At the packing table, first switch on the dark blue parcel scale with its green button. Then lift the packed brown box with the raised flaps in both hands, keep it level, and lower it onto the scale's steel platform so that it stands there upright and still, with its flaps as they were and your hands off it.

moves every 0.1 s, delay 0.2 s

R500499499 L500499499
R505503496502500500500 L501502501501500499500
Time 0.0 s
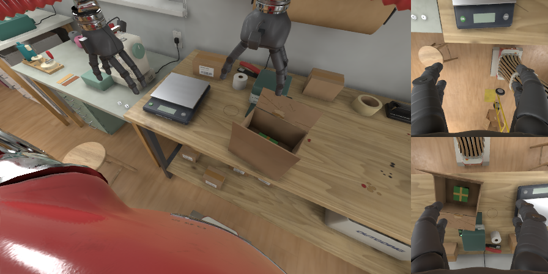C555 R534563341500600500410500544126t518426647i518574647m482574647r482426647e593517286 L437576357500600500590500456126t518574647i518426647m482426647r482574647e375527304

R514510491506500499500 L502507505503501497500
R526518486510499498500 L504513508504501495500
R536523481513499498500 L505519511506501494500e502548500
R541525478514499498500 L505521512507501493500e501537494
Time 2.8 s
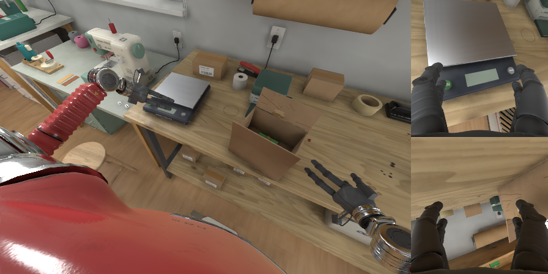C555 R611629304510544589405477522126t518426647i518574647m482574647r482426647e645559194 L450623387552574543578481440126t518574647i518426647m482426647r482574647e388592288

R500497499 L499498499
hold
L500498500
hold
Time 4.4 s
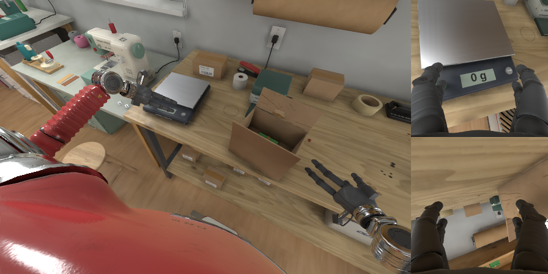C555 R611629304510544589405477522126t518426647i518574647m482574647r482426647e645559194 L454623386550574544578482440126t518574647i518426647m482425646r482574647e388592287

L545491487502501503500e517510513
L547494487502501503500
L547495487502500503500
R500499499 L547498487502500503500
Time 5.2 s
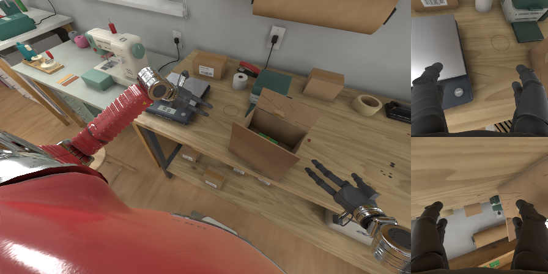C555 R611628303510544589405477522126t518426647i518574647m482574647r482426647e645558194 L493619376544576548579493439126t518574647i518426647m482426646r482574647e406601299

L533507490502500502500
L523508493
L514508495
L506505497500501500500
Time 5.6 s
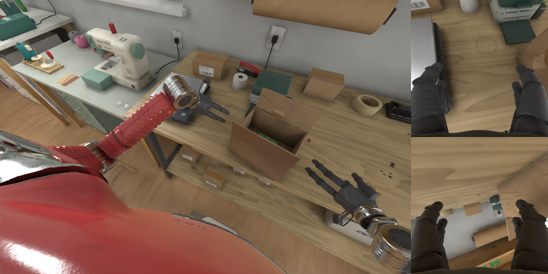C555 R611628303510544589405477522126t518426647i518574647m482574647r482426647e645558194 L510622372541576550579498438126t518574647i518426647m482426646r482574647e420607302

hold
hold
R492498505 L507499494
R484498511 L515499488500500501500
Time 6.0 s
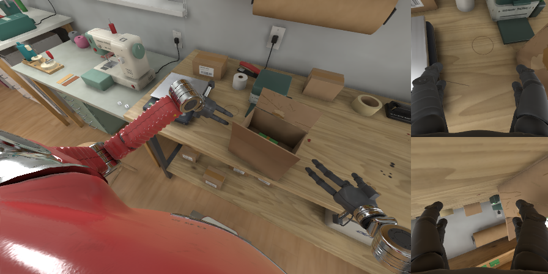C555 R611628304510544589405476522126t518426647i518574647m482574647r482426647e645558194 L512624371541576549578498438126t518574647i518426647m482426646r482574647e423609302

R481499514 L518498485e517508497
R482499513499500500500 L517498486
R485498510 L514499487
R488498508 L511498490
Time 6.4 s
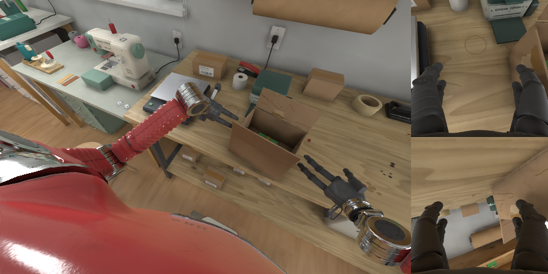C555 R605628308510544589405476522126t518426647i518574647m482574647r482426647e644562199 L518624366541577549578499438126t518574647i518426647m482426646r482574647e427610301

R492499506 L508499493
R494498504 L505498496
R496494502 L504494496
R497488502i500504499m500504499 L502488497t500505498r500505498
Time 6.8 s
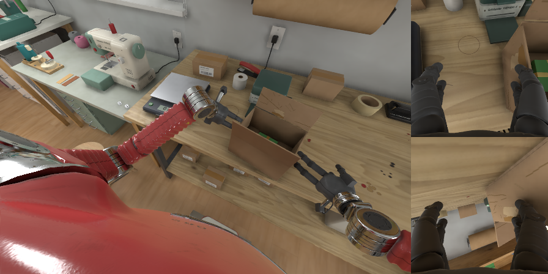C555 R601628311510544589405477522126t518426647i518572647m482572647r482426647e644564204 L522623363540577550579499438126t518571648i518426647m482426646r482571648e432612301

R498482501i500506498m500506498 L502482498t500506498r500506498
R498479501i500507497m500507497e503490501 L502480498t500508497r500507497
R498485501i500507497m500508497e502493502 L502487498t500508497r500508497
Ri500508496m500509496e501497502 L502494498t500509496r500509496
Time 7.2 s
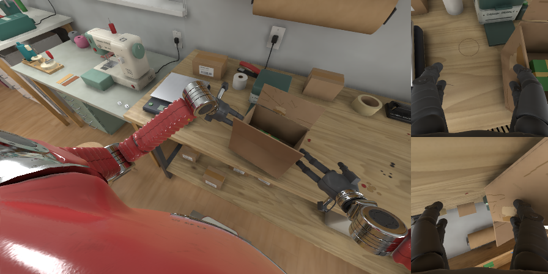C555 R600623311510545589405477522126t518426647i518570648m482570648r482426647e644563204 L523618363540577550579499438126t518570648i518426647m482426646r482570648e433611303

Ri500509496m500510496 Lt500509496
Ri500510496m500510496 Lt500510496r500510496
Rm500511496
R496497501i500510496m500511495 L502498497t500510496r500510496
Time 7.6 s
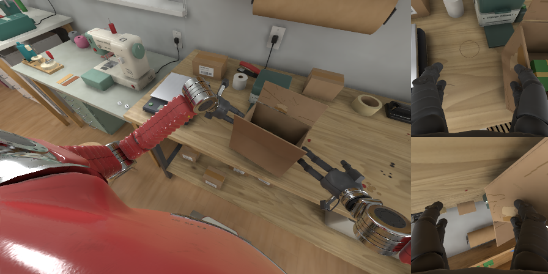C555 R600621312510545589405477522126t518426647i518571647m482570648r482426647e645561204 L523616363540577550579499438126t518571647i518426647m482426646r482571647e434610304

R495491503i500510496m500511495 L501492497t500510496r500510496
R494483506i500510496m500511495 L499483498500500499500t500511496
R488476513501498500500 L491477504500499499500r500511495e491487517
R479473522i500511496m500512495 L482475511500499499500e484483519
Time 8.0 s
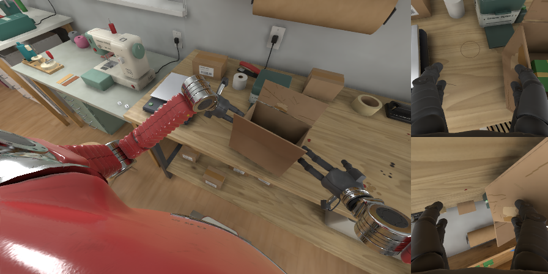C555 R600619312510545589405477522126t518426647i518572647m482572647r482426647e645560204 L522614363540577550579499439126t518572647i518426647m482426646r482572647e434610305

R470476532500497501500 L473478519500498499500t500511495r500511495
R465482538500497501500 L467484524499498499500
R462487541501497500500i500510495m500511495e489508557 L464489526499498500500
R460491541501497500500i500510495 L464493526500498500500r500512495e475489499
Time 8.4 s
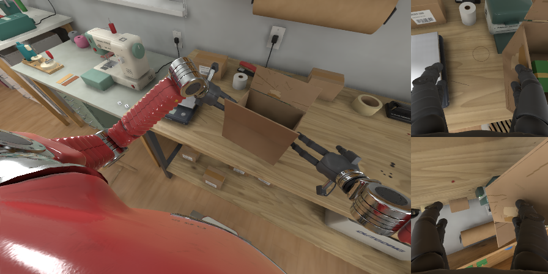C555 R592610321506545589405476519126t518426647i518573647m482574647r482426647e645559212 L512605370538576552581499442126t518573648i518426647m482426646r482572647e428604311

R459494541500497500500 L463496527500498499500t500512494e476490497
R459496540500497500500 L464498527500499499500r500512494e477490497
R459497541500497500500 L463498527500498500500r500512494e478489498
R459497541500497500500i500511495 L463498527500498499500r500512494e481489498
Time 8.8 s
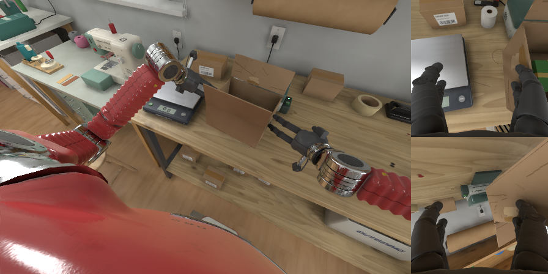C555 R577608338502545589404477514126t518426647i518573647m482574647r482426647e640562234 L494603383535577554584499446126t518573647i518426647m482426646r482573647e416599311

R459496541501497500500 L463499527499498499500e483490498
R458496541501497501500 L463499528500498499500t500512494r500512494e485489499
R459497541500497501500 L464499527500498499500e488490500
R458497542500497500500m500511495 L463498528500498500500t500512495r500512494e489490501
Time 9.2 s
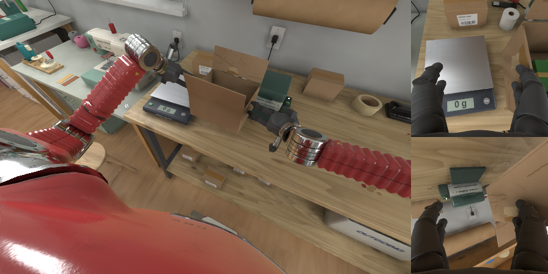C555 R561608355499544590403477510126t518426647i518574647m482574647r482426647e629565253 L477603396533577555586499449126t518573647i518426647m482426646r482573647e407594310

R457497541500497500500 L464499528500498500500r500512494e492490503
R458496540501497501500i500511494 L465499527500498499500t500512495e493490504
R457496540501497501500m500512494 L464498527500498499500e495490505
R457496540500497500500 L464498528500498500500r500512495e497489507
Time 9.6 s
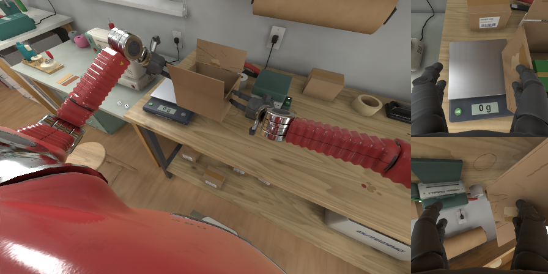C555 R546608372495545589403477506126t518426647i518574647m482574647r482426647e615565269 L459603410531577556588499453126t518574647i518426647m482426646r482574646e402589311

R457496540500497500500 L464498528500498500500e500489509
R457497540501496500500 L465499528500497499500
R460498537501497501500 L468500526t500512495
R462500533500497501500 L471502523501498500500
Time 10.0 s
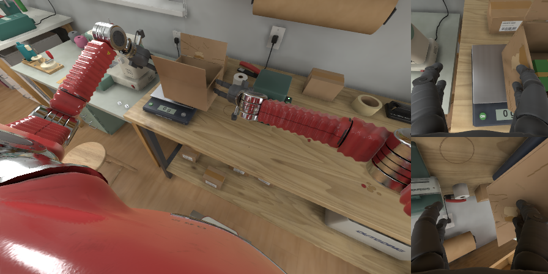C555 R530608390491545589403477502126t518426647i518574646m482574647r482426647e597564281 L441603422528577557590499457126t518574646i518426647m482426646r482575646e401584314

R467502528 L477505519501498500500
R472504522501498500500i500511496 L482507515
R479508515501498500500 L490509509500499499500r500510495
R485510509 L496511503e506505502
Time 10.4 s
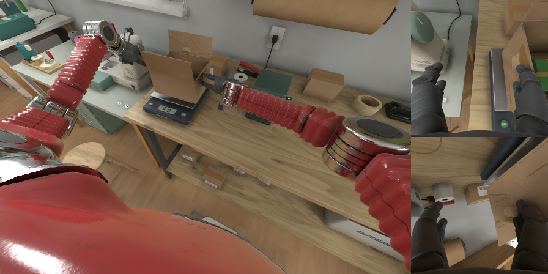C555 R518610403487545589403477498126t518426647i518574646m482574646r482426647e577564288 L428605433526577559592500460126t518575647i518426647m482426646r482575646e402579319

R489508504500499501500 L501510500
R491505501 L504507498t500511494r500510495
Rm500511495 L505504497
L505501497t500511494r500510495
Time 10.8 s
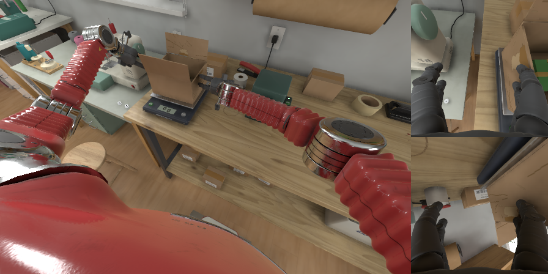C555 R515615407486545588403477496126t518426647i518574647m482575646r482426647e568566289 L424610435525577559592499462126t518575647i518426647m482426646r482575646e403580320

Rm500510496 Lr500510495
hold
hold
R496498500m500509496 L500499502
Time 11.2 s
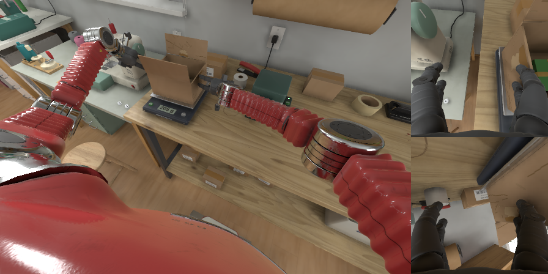C555 R515615407485545588403477496126t518426647i518575647m482575646r482426647e567566289 L424610435525577559592499462126t518574646i518426647m482426646r482574647e403580320

R502498501i500510495 L494499506
R509498499 L488499507
R515497494i500505497m500504498 L484497504t500506498r500504498
R515493482i500495502m500496501e532498495 L480492492t500496502r500494503
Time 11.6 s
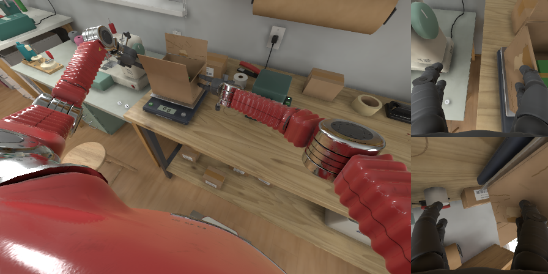C555 R516615407485544588403476495126t518426647i518581644m482581644r482426647e568566289 L422611437526577558592499461126t518581643i518426647m482426646r482581643e404579321

R509487469i500491504m500492503e540497493 L478486478t500490505r500491504
R501480459m500492503e542496490 L476480467t500490504e468501472
R496475455i500495502m500495502e537495490 L477475461r500495502e466499467
R495473454e532493490 L478473459t500497501e468496466
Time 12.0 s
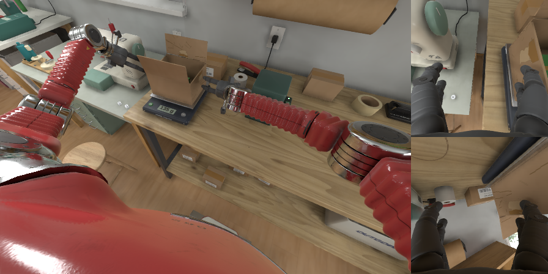C555 R521612398485544588403476496126t518426647i518578645m482578645r482426647e580566287 L414607431526577559592499461126t518578645i518426647m482426646r482577645e399577318

R495472455e526492491 L479472459e473496467
R495475460e520492493 L481475464e480498473
R496479467 L483479472e487500480
R498487481 L489487484
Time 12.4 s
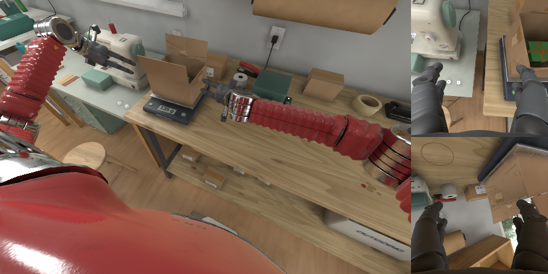C555 R519600378485544588403476496126t518426647i518575646m482575646r482426647e595563283 L405596414526576559592499461126t518574646i518426647m482426646r482574646e385577303

L496495494
R500499500
hold
hold
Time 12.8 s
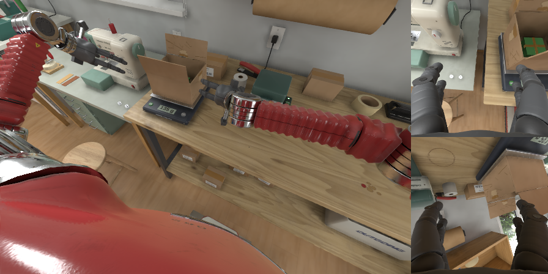C555 R518596371485544588403476496126t518426647i518575646m482574646r482426647e599561281 L401592408526577559592499461126t518574646i518426647m482426646r482574646e382577297

hold
hold
hold
hold
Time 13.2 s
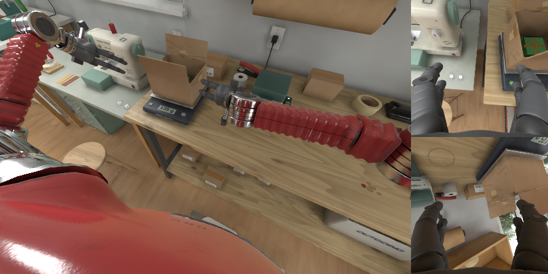C555 R518596371485544588403476496126t518426647i518575646m482574646r482426647e599561282 L401592408526577559592499461126t518574646i518426647m482426646r482574646e382577297

hold
hold
hold
hold
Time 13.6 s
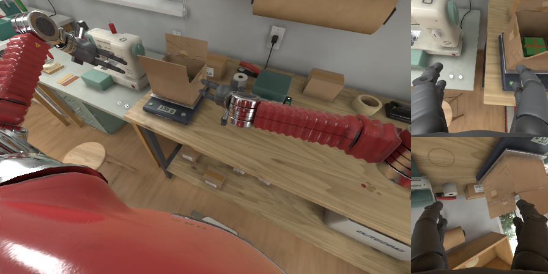C555 R518596371485544588403476496126t518426647i518575646m482574646r482426647e599561282 L401592408526577559592499461126t518574646i518426647m482426646r482574646e382577297

hold
hold
hold
hold
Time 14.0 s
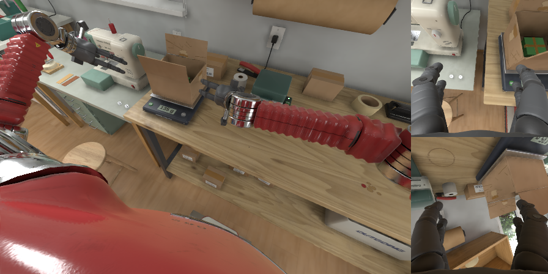C555 R518596371485544588403476496126t518426647i518575646m482574646r482426647e599561281 L401592408526577559592499461126t518574646i518426647m482426646r482574646e382576297

hold
hold
hold
hold
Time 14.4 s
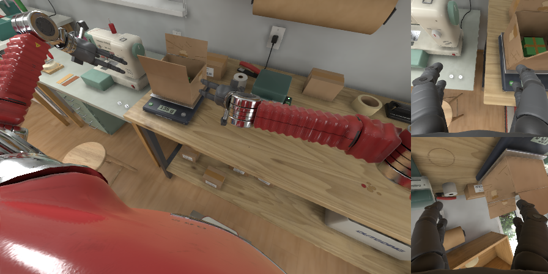C555 R518596371485544588403476496126t518426647i518575646m482574646r482426647e599561281 L401592408526577559592499461126t518574646i518426647m482426646r482574646e382576297

done
